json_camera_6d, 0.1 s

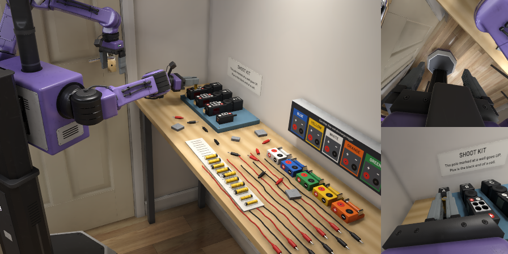R 22 -220 1893, 89 -10 43, 43 44 -79, 13. L -328 -251 1701, -2 88 48, 81 29 -50, 94. Base. Camera 823, 1 -88 -48
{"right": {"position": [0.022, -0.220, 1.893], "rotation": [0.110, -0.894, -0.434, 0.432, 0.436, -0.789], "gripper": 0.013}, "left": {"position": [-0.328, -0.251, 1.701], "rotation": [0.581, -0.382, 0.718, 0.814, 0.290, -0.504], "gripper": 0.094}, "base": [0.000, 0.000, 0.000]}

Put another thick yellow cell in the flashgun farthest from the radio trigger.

{"right": {"position": [0.018, -0.215, 1.894], "rotation": [0.045, -0.883, -0.468, 0.433, 0.439, -0.787], "gripper": 0.000}, "left": {"position": [-0.328, -0.251, 1.701], "rotation": [0.582, -0.382, 0.718, 0.813, 0.290, -0.504], "gripper": 0.094}, "base": [0.000, 0.000, 0.000]}
